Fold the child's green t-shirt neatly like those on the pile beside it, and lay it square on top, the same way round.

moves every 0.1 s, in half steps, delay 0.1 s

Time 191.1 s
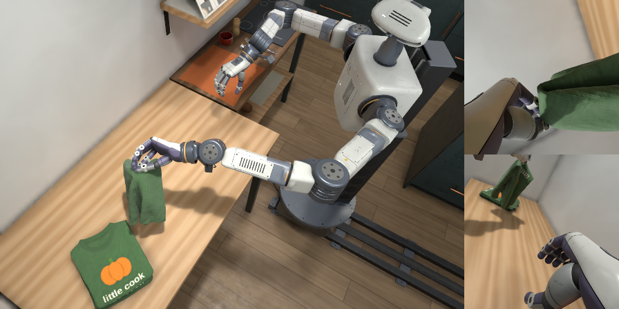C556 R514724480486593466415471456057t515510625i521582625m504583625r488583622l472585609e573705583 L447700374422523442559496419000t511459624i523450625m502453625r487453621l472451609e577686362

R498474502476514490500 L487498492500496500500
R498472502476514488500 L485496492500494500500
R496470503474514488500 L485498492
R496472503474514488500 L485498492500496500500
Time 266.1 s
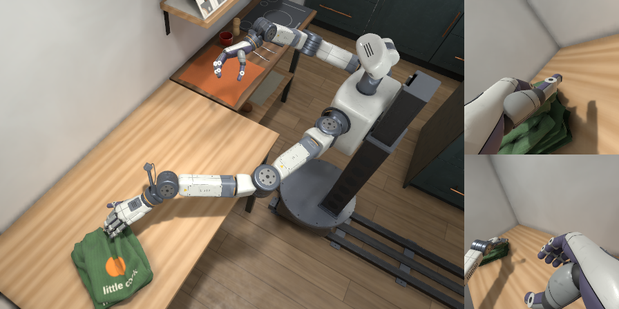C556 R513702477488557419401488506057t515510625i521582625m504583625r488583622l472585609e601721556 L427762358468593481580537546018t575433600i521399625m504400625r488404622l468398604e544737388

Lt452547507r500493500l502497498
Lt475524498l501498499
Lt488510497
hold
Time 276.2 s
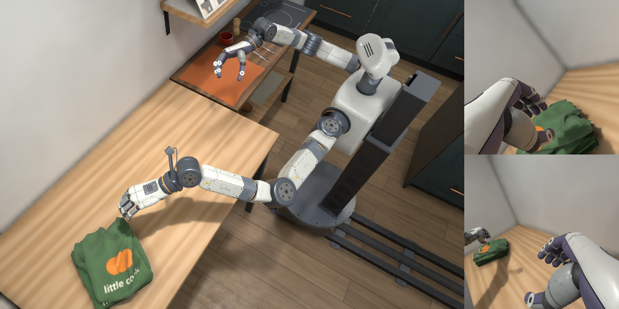C556 R513702477488557419401488506057t515510625i521582625m504583625r488583622l472585609e601721556 L440734359459589482582545535032t515476625i521429626m504429625r487429621l473427609e555737377

L487522494502500498500
L485522494501500496500
L483524493501500496500
L481526495501500496500
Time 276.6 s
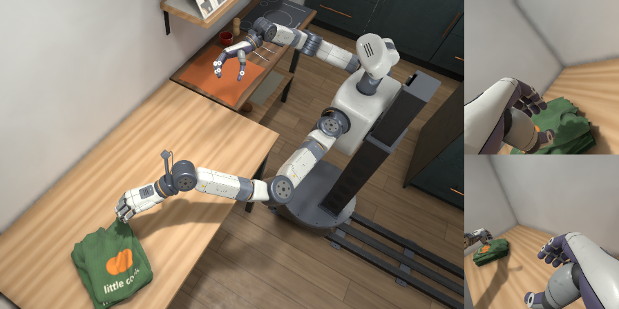C556 R513702477488557419401488506057t515510625i521582625m504583625r488583622l472585609e601721556 L437739358461591483584542535033t515477625i521429626m504429625r487428621l473427609e552736380

L483528493501500496500
L485530492501500496500
L485530492504500497500
L485532492501498496500
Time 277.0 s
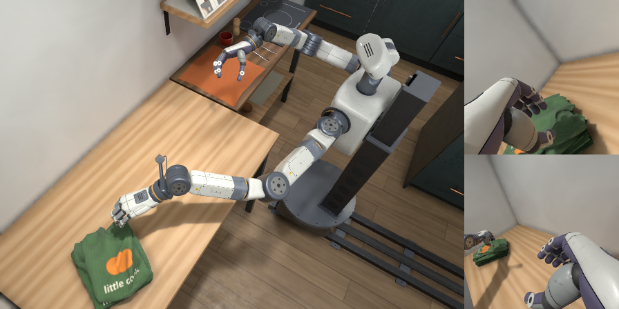C556 R513702477488557419401488506057t515510625i521582625m504583625r488583622l472585609e601721556 L434744357464592484585540536033t515477625i521429626m504429625r487428621l473427609e550736382

L485530492501500496500
L487532492501500496500
L488530490502500498500
L488530492502498498500
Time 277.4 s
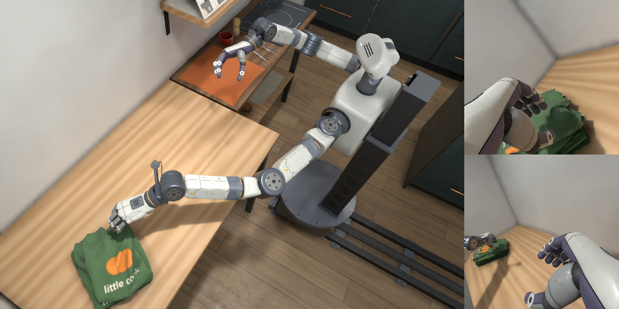C556 R513702477488557419401488506057t515510625i521582625m504583625r488583622l472585609e601721556 L431750355466593486586536536033t515477625i521429626m504429625r487428621l473427609e547736385

L491530493501498496500
L491530495501500496500
L493528495501500496500
L495524495502500498500
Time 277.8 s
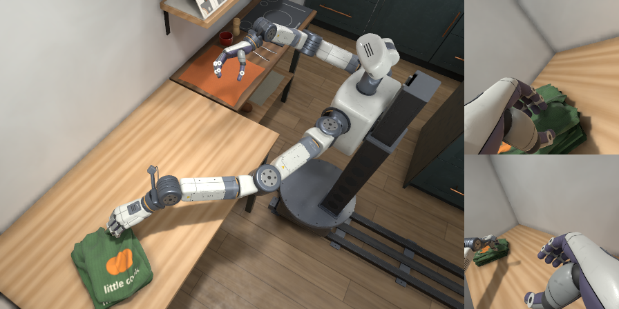C556 R513702477488557419401488506057t515510625i521582625m504583625r488583622l472585609e601721556 L429758353469594487586534537033t515477625i521429626m504429625r487428621l473427609e543736389

L495522497502500498500
L497522496502500498500
L498518500502500498500
L498512500
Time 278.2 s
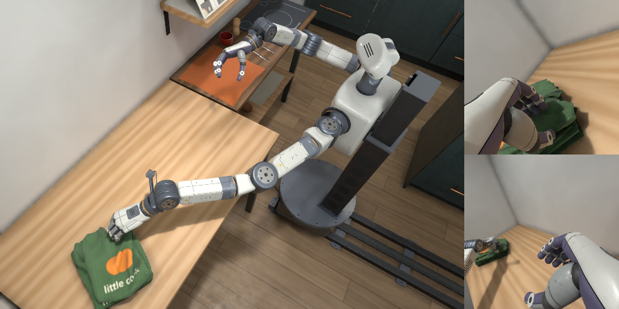C556 R513702477488557419401488506057t515510625i521582625m504583625r488583622l472585609e601721556 L428762353471595488587532538033t515477625i521429626m504429625r487428621l473427609e541736391

L500506500
hold
hold
hold
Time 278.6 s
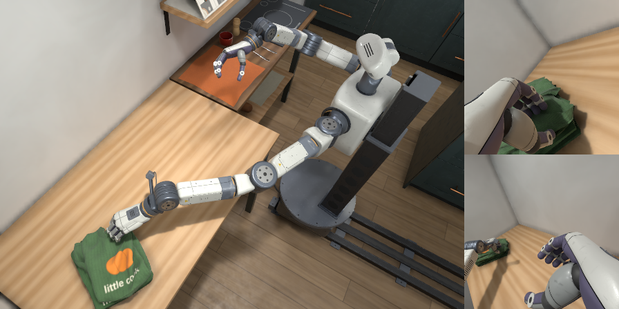C556 R513702477488557419401488506057t515510625i521582625m504583625r488583622l472585609e601721556 L428763353471595488587531538033t515477625i521429626m504429625r487428621l473427609e541737391

L500502500t500494500i500506500m500505500r500504500l500505500
L500504500
L500506500t500494500i500506500m500505500r500504500l500505500
L500506500t500495500i500507500m500505500r500504500l500504500
Lt500495500i500506500m500505500r500504500l500504500
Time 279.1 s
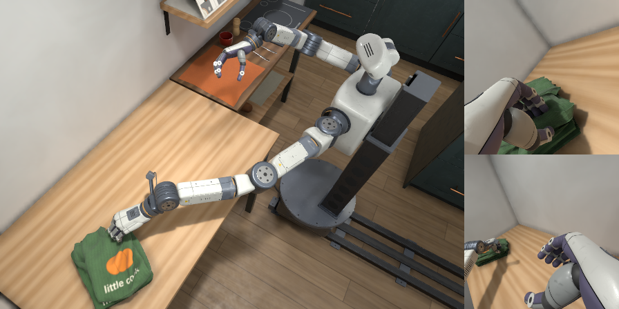C556 R513702477488557419401488506057t515510625i521582625m504583625r488583622l472585609e601721556 L428764353471595488587531538022t515471625i521435626m504434625r487433621l473432609e542737391

Lt500495500i500507500m500505500r500504500l500504500
Lt500494500i500507500m500505500r500504500l500504500
L498502498t500494499i500507499m500506499r500504500l500504500
Lt500493499i500508499m500506499r500505500l500504500
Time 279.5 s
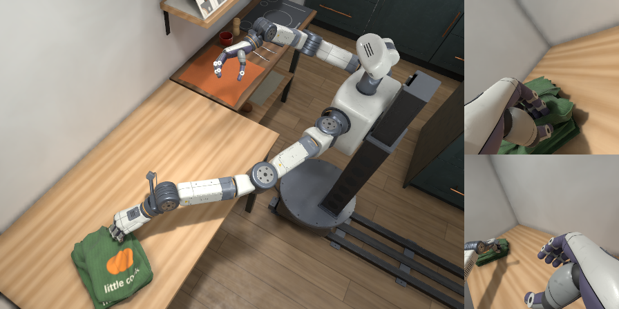C556 R513702477488557419401488506057t515510625i521582625m504583625r488583622l472585609e601721556 L428764353471595488587531538013t515467625i521441626m504438626r487437621l473437609e542737391

Lt500493499i500508499m500506500r500505500l500504500
L500502500t500498500i500508499m500505500r500505500l500504500
Lt500498499i500504499m500506499r500505500l500504500
Lm500507499r500505500l500504500
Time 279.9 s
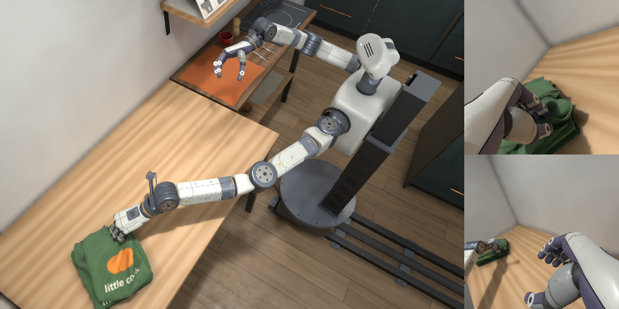C556 R513702477488557419401488506057t515510625i521582625m504583625r488583622l472585609e601721556 L428764353471595488587531538008t514468626i522447627m504443626r487443622l472443609e541737391

Lm500507499r500505500l500504500
Lm500507499r500506500l500504500
Lt501489497i499507498m500504498r500507500l500505500
Lt502477493i499513495m501506496
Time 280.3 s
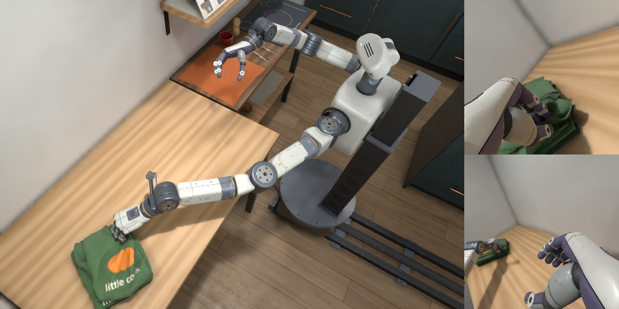C556 R513702477488557419401488506057t515510625i521582625m504583625r488583622l472585609e601721556 L428764353471595488587531538007t515469625i521447626m504447627r487449622l472448609e541737391

Lt504467487i498518492m501509495
Lt504465485i498519492m501509495
hold
Li498520491m500510495r502506497
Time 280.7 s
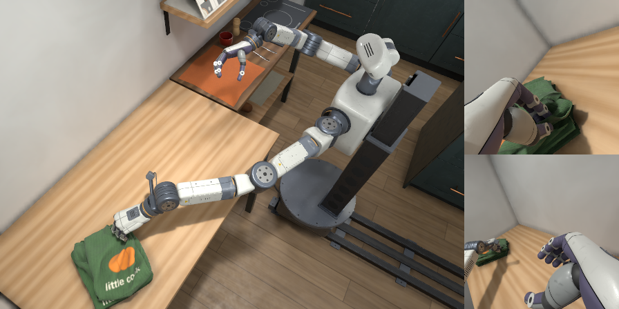C556 R513702477488557419401488506057t515510625i521582625m504583625r488583622l472585609e601721556 L428764353471595488587531538004t515466625i521447626m504447626r487451623l472451609e541737391

Li500521491
Lt505466485
hold
hold
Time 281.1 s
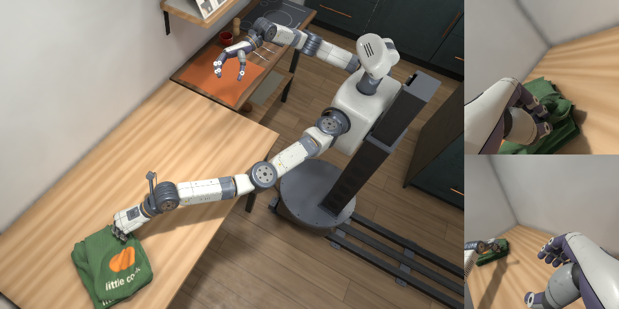C556 R513702477488557419401488506057t515510625i521582625m504583625r488583622l472585609e601721556 L428764353471595488587531538003t514466625i520447626m503448626r488452622l472451609e541737391

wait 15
L502500500
L502496500
L502492500
L500488500
L500486502
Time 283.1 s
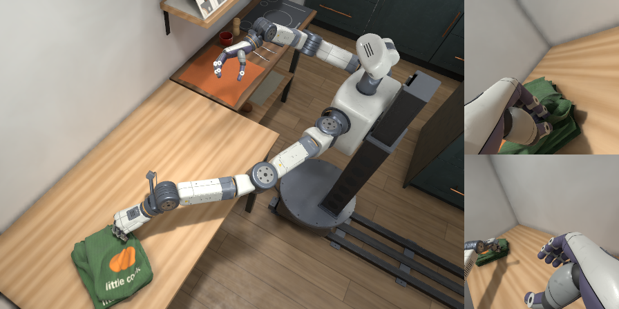C556 R513702477488557419401488506057t515510625i521582625m504583625r488583622l472585609e601721556 L428763353471595488587531538003t514466625i520447626m503449626r488452622l472451609e542736391

L500484502498498502500
L502482502
L502482502
L502482502
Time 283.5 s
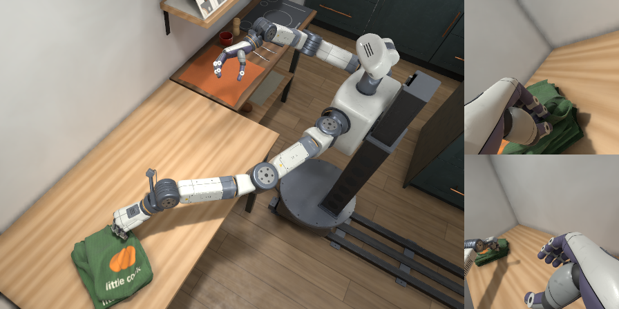C556 R513702477488557419401488506057t515510625i521582625m504583625r488583622l472585609e601721556 L429759353471595487587532538003t514466625i520447626m503449625r488453622l472451609e542736390

L500482502
L502484502498500502500
L502484502
L502486500
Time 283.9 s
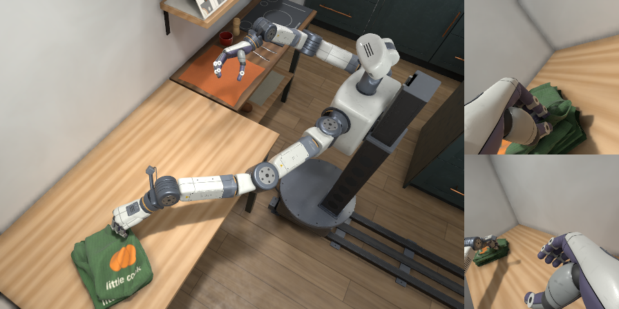C556 R513702477488557419401488506057t515510625i521582625m504583625r488583622l472585609e601721556 L429756354470594487586533538003t514466625i520447626m503449625r488453622l472451609e543736390

L500486500
L500488502
L500490502
hold
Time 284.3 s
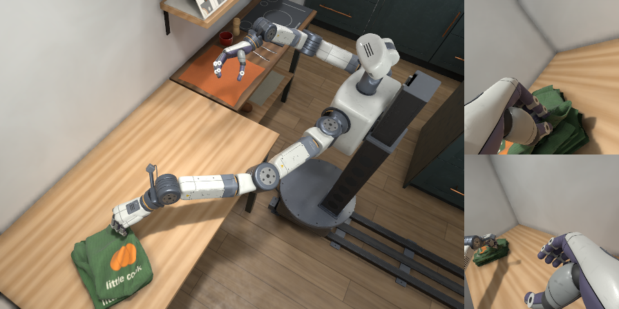C556 R513702477488557419401488506057t515510625i521582625m504583625r488583622l472585609e601721556 L429754354469594487586533538003t514466625i520447626m503449625r488453622l472451609e543735390

L500498500
hold
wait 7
L504502501
L507502503500498498500
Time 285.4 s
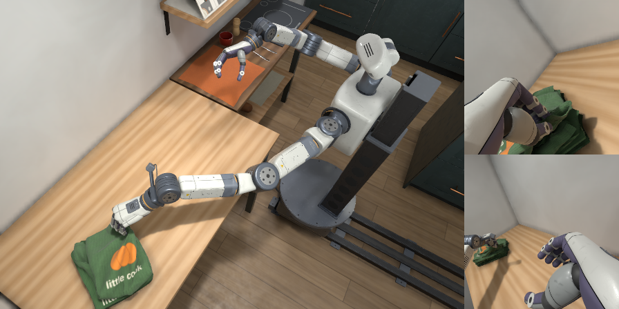C556 R513702477488557419401488506057t515510625i521582625m504583625r488583622l472585609e601721556 L429753354469594487586533538003t514466625i520447626m503449625r488453622l472451609e542735390

L511504504502498498500
L511504506504498497500
L513508506503498495500
L513508506501498494500
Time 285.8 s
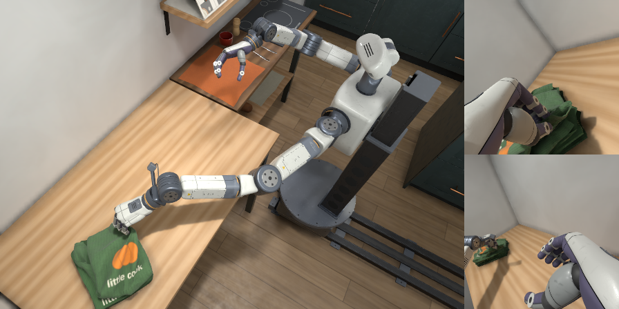C556 R513702477488557419401488506057t515510625i521582625m504583625r488583622l472585609e601721556 L431754355471595487586531540003t514466625i520447626m503449625r488453622l472451609e545736387

L513510506501498496500
L512510508503498495500
L511512506503498495500
L509514505503498493500
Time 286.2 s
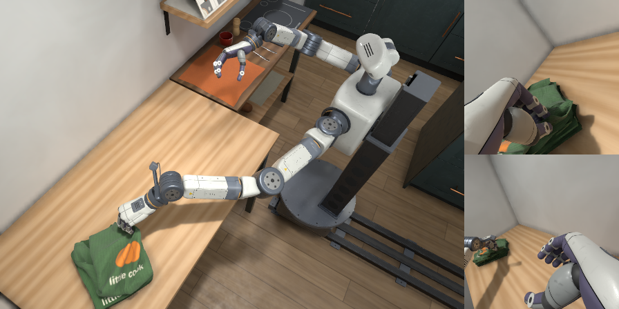C556 R513702477488557419401488506057t515510625i521582625m504583625r488583622l472585609e601721556 L434756356474596488587528541003t514466625i520447626m503449625r488453622l472451609e547736385

L509516505503498493500
L507516505503498495500
L507514503501498496500
L505512503501498496500
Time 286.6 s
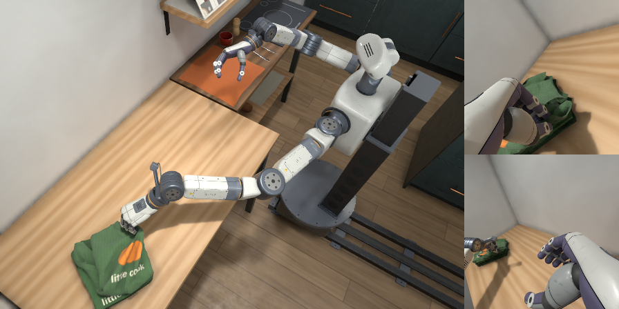C556 R513702477488557419401488506057t515510625i521582625m504583625r488583622l472585609e601721556 L436759357479597490587524543003t514466625i520447626m503449625r488453622l472451609e548737384

L505512503501498496500
L503510504
L502506500
L500502500502500500500
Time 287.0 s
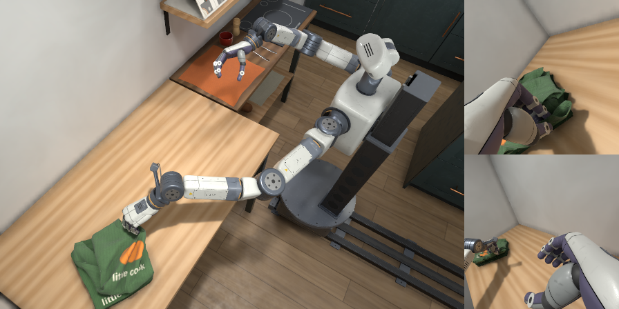C556 R513702477488557419401488506057t515510625i521582625m504583625r488583622l472585609e601721556 L437761358481598490587522544003t514466625i520448626m503449625r488453622l472451609e548737384

hold
hold
hold
L500496500
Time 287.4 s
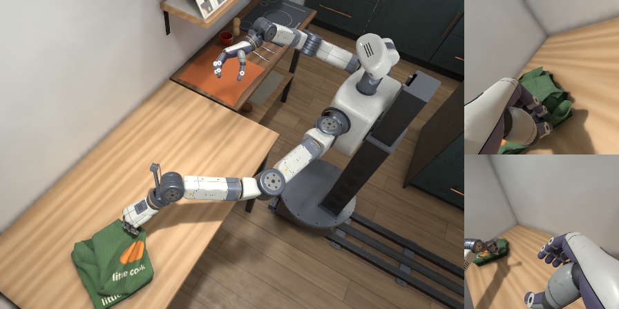C556 R513702477488557419401488506057t515510625i521582625m504583625r488583622l472585609e601721556 L437762358481598491587521544003t514466625i520448626m503449625r488453622l472451609e548737384

L502490500500500498500
L502486500501500496500
L502486502
L502488502501500496500
